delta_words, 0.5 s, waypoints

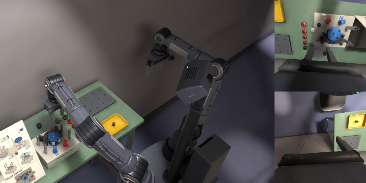R 253 1223 1398, 0 100 0, -74 0 -67, 110. L -225 1309 1092, 0 100 0, -71 0 -70, 42. Base. Camera 1479, 9 71 70, 99 -12 0

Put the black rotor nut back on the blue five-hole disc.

R away 1 L right 14 down 42 away 124 tipaway 0 B500500500
